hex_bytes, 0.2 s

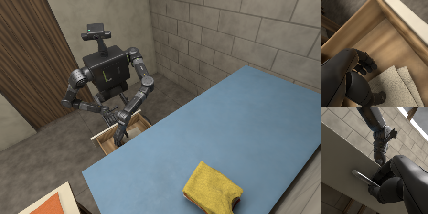R -424 1000 886, 53 47 -70, 29 -88 -37, 0, tips 14 42 123, 20 51 124, 4 48 124, -13 52 122, -29 56 110. L -359 999 736, 19 97 14, 77 -24 59, 52, tips 15 -13 124, 21 -80 125, 4 -81 125, -12 -81 122, -28 -83 109. Base. Camera 1712, -6 69 72, 100 9 0

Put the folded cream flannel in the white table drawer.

800800800800800800FF08008008008008008008008008008008008008008008008067E27F78257FF7FC747800800800800800800800800800800800800800800800800800800
